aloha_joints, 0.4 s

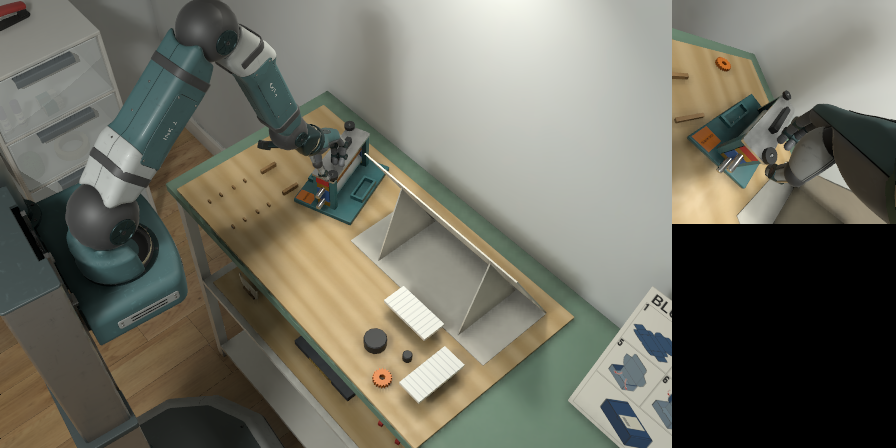R joints -12 45 118 -21 -20, 573 115 160, 10 -19 -98, 88 47 0, 35, tips 15 22 124, 21 72 125, 4 71 125. Torso joints 855. Base. Camera -62 -895 1467, 33 52 -78, 83 -56 -2
[-0.215, 0.781, 2.051, -0.367, -0.351, 0.36, 0.015, 0.022, 0.124, 0.021, 0.072, 0.125, 0.004, 0.071, 0.125, 0.855, 0.000, 0.000, 0.000]

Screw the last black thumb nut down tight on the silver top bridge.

[-0.218, 0.797, 2.050, -0.385, -0.353, 0.37, 0.015, 0.021, 0.124, 0.021, 0.072, 0.125, 0.004, 0.072, 0.126, 0.855, 0.000, 0.000, 0.000]
